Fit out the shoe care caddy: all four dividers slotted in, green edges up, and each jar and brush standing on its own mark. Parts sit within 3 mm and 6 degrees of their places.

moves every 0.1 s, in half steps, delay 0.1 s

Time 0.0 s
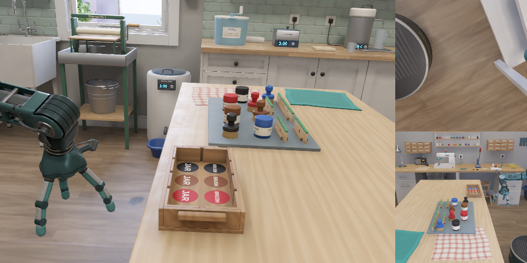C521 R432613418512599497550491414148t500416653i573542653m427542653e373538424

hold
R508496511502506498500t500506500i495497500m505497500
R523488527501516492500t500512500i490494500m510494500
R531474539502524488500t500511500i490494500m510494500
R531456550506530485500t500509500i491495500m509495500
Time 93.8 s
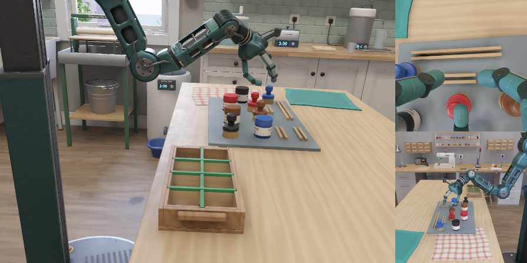C521 R558559540552585509455537418044t500470653i526515653m474515653e462548516

R516508607488466505500
R514512600487470500500
R510518578488476498500
R505520552492484498500
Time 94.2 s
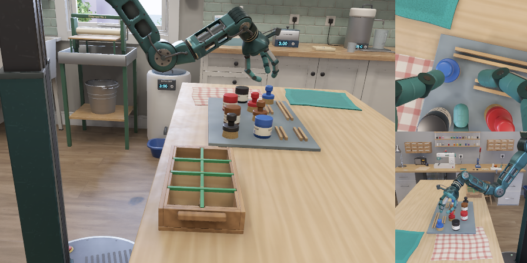C521 R562561563546588514476528407044t500470653i526515653m474515653e472542525

R503514526496492499500
hold
hold
hold
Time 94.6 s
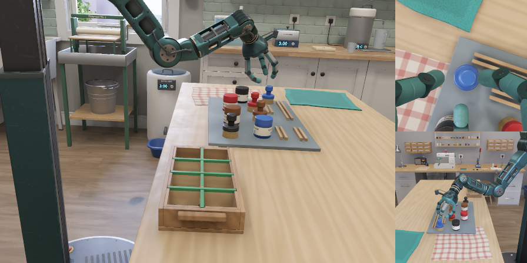C521 R563564570546588514483524404044t500470653i526515653m474515653e474540528

R504514493
R512526489501500498500
R513536491
R513538498
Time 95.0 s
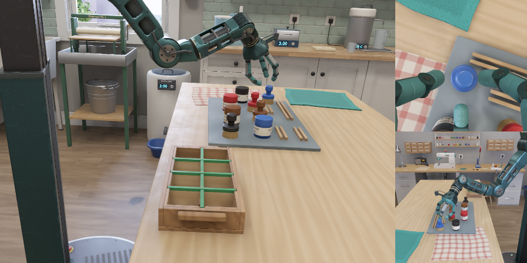C521 R564566569546588514483524404044t500470653i526515653m474515653e474540527

R512536502
R510530503
R506518502
hold
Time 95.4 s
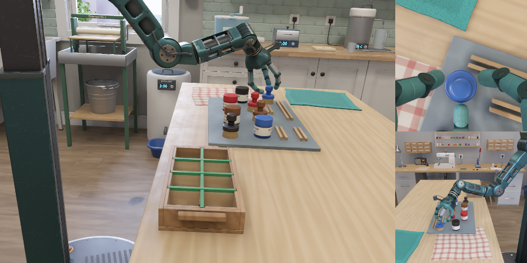C521 R567574569546587514483524404044t500470653i526515653m474515653e474540527

hold
Rt500503500i497498500m503499500
Rt500505500i495497500m504497500
Rt500505500
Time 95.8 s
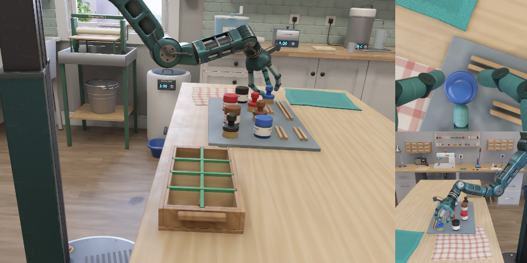C521 R567575569546587514484524404042t500471653i525515653m475515653e474540527

Rt500505500i495497500m504497500
Rt500505500i495497500m505497500
Rt500505500i495497500
Rt500505500i495497500m505497500
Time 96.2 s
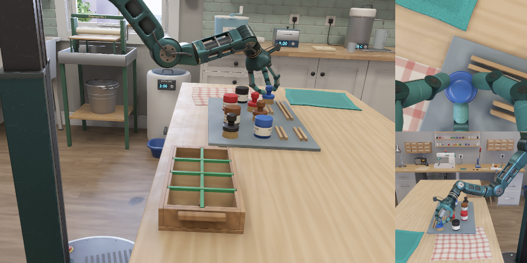C521 R567575569546587514484524404029t500478653i519511653m480511653e474540527

Rt500501500i499499500m505497500
Rt500502499i497498498m502499499
Rt500507497i491495495m507496496
Rt500512495i485491492m512493493
Rt500510496i487492494
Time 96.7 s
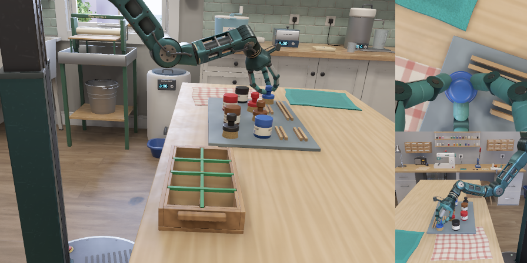C521 R567575569546587514484524404025t500479653i518510653m482510653e474540527

R500496500m511494495
R500476500
R500456500
R500448500
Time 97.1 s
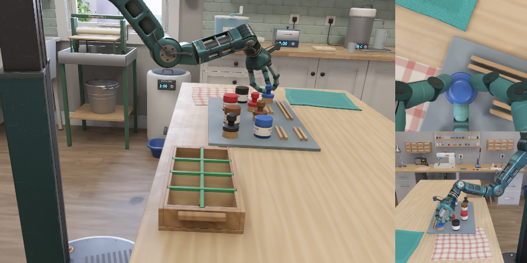C521 R567573569547587514484524404023t500480653i517510653m483510652e475540527

R498452499
R500470500
R500490500
hold
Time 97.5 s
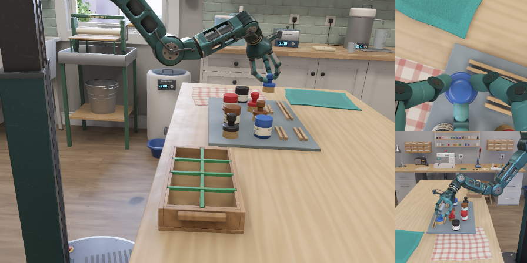C521 R567564569547587514483524404023t500480653i517510653m483510652e476538527

R500500500
R499496498
R499484483500504500500
R498470460501508502500
R496468430501512502500
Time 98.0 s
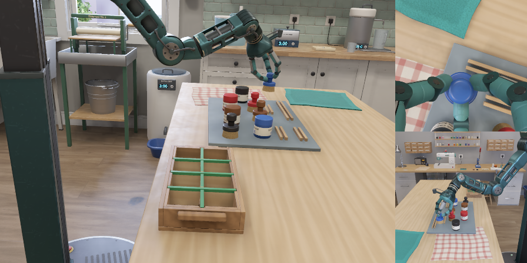C521 R567562567547587513483524405023t500480653i517510653m483510652e476538527

R493472406501516504500
R490482395499518504500
R490488393499518504500t500511495i488492493m511493494
R489494392499518504500i487491493m512493494
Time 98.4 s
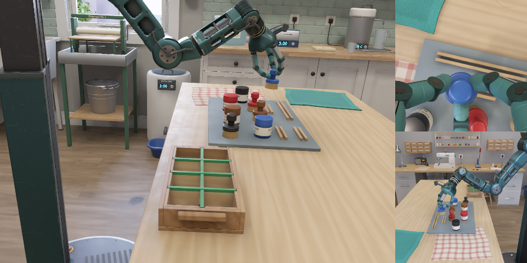C521 R565556549546588509472524407023t500480653i517510653m483510652e476540520

R486496393499518504500t500512494i485490492m513492493
R484500393499520504500i485490492m513492493
R482500392499520504500i485490492m513492493
R480500392499518502500i485490492m513492493
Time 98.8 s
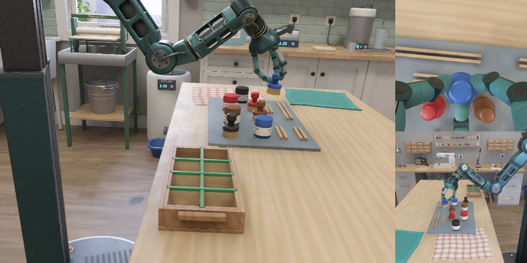C521 R563556528544590504461523411022t500480652i517510652m483510652e473542511

R480500394499518502500i485490492m513492493
R477500395498518501500i485490492m513492493
R475500394498518501500i486490492m513492493
R475500394498518501500i486490492m513492493
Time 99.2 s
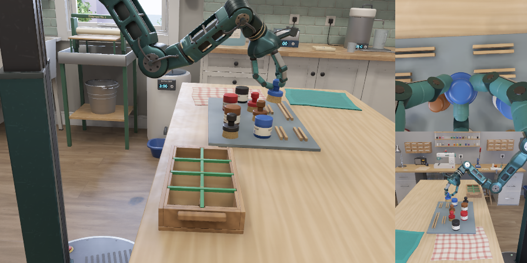C521 R558556502543590497447522418022t500480652i517510652m483510652e470543503

R473500394498518501500i486490492m513492493
R471500395499520502500i486490492m513492493
R470500397500520500500i486490492m513492493
R468500397498518499500i486490492m513492493
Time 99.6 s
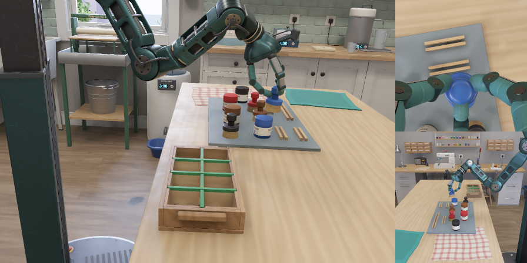C521 R553556482542590491438521425022t500480652i517510652m483510652e466543495

R466500396498518499500i486490492m513492493
R464498397498518499500i486490492m513492493
R463498399498518499500i486490492m513492493
R461500399496518499500i486490492m513492493
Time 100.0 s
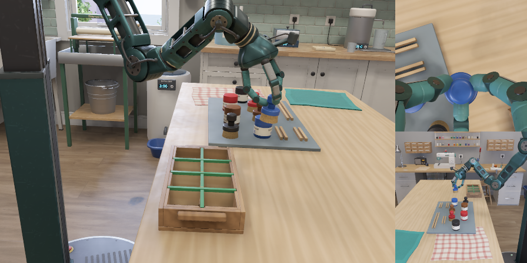C521 R544556457540590484427521435022t500480652i517510652m483510652e463543487

R461500399496518499500i486490492m513492493
R459500400498518499500i486490492m513492493
R457500399499520498500i486490492m513492493
R455500401499520498500i486490492m513492493
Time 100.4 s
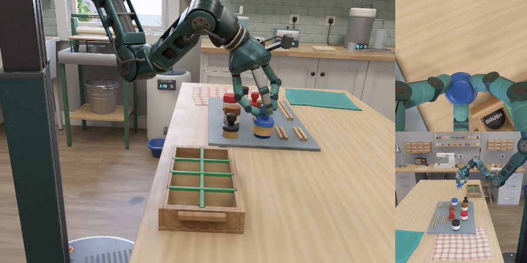C521 R536556434538590478419521445022t500480652i517510652m483510652e460541479

R454500403497518497500i486490492m513492493
R454500403497518497500i486490492m513492493
R452500404497518497500i486490492m513492493
R450502403497518497500i486490492m513492493
